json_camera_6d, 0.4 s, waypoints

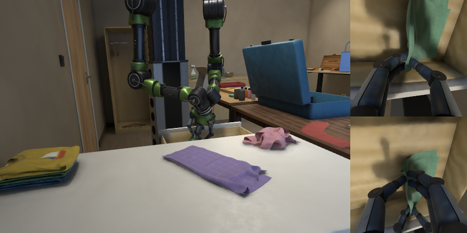R 137 123 1142, -18 95 25, -96 -11 -25, 0, tips 0 -12 144, 12 5 145, -12 4 146. L 111 95 1260, -13 98 15, -97 -10 -23, 0, tips 0 9 146, 12 -7 148, -12 -8 148. Base. Camera 1149, -4 -97 -24
{"right": {"position": [0.137, 0.123, 1.142], "rotation": [0.214, 0.289, -0.933, -0.961, -0.109, -0.254], "gripper": 0.000, "thumb": [0.000, -0.012, 0.144], "index": [0.012, 0.005, 0.145], "middle": [-0.012, 0.004, 0.146]}, "left": {"position": [0.111, 0.095, 1.260], "rotation": [0.213, 0.172, -0.962, -0.968, -0.096, -0.232], "gripper": 0.000, "thumb": [0.000, 0.009, 0.146], "index": [0.012, -0.007, 0.148], "middle": [-0.012, -0.008, 0.148]}, "base": [0.000, 0.000, 0.000]}

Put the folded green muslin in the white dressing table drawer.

{"right": {"position": [0.146, 0.130, 1.146], "rotation": [0.210, 0.292, -0.933, -0.957, -0.133, -0.257], "gripper": 0.000, "thumb": [0.000, 0.010, 0.132], "index": [0.012, -0.011, 0.137], "middle": [-0.012, -0.015, 0.136]}, "left": {"position": [0.120, 0.102, 1.263], "rotation": [0.218, 0.169, -0.961, -0.964, -0.116, -0.239], "gripper": 0.000, "thumb": [0.000, -0.017, 0.131], "index": [0.012, 0.014, 0.137], "middle": [-0.012, 0.014, 0.137]}, "base": [0.000, 0.000, 0.001]}
